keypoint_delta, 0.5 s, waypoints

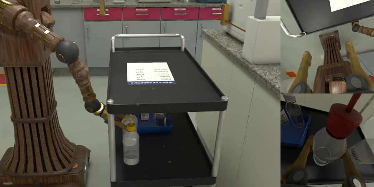R -43 711 1195, 87 50 -4, -4 0 -100, 71. L -188 220 1480, 0 100 0, 7 0 -100, 100. Camera 1324, 0 41 91, 100 0 0

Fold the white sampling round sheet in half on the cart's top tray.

R499513500501501521498501479 L500500500500500500500500500
